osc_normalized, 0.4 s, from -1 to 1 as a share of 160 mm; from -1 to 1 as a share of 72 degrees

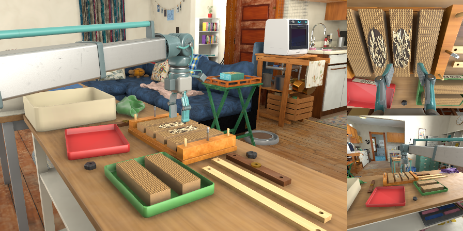R 878 287 908, 0 0 -100, 4 -100 0, 55. Camera 332 -503 1179, 53 80 -27, 83 -55 0

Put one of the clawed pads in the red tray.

[0.002, 0.025, -0.051, 0.000, 0.000, -0.014, -0.14]
